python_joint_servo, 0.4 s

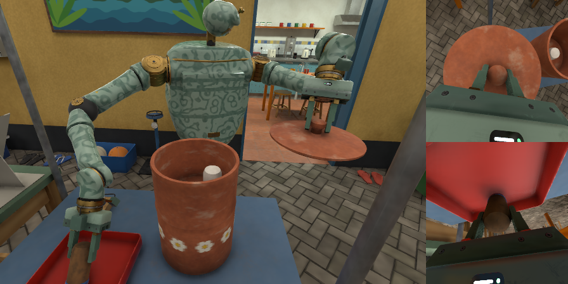R joints 56 61 -73 79 58 -56 -102, 563 -495 85, 47 -24 -85, 46 89 0, 52. L joints 86 29 -49 86 109 -115 -135, 613 140 424, 37 -32 -87, -65 -76 0, 37. Torso joints 315. Base. Camera 1029 -272 628, -86 26 -44, 28 96 2
right.servo_j([0.980, 1.062, -1.271, 1.381, 1.010, -0.975, -1.783])
right.gripper.move(0.052)
left.servo_j([1.498, 0.504, -0.855, 1.507, 1.901, -2.012, -2.355])
left.gripper.move(0.037)
torso.move(0.315)
base.move(0.000, 0.000, 0.000)

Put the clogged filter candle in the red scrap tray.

right.servo_j([0.896, 1.089, -1.283, 1.475, 0.896, -0.959, -1.649])
right.gripper.move(0.046)
left.servo_j([1.501, 0.504, -0.855, 1.508, 1.904, -2.014, -2.352])
left.gripper.move(0.027)
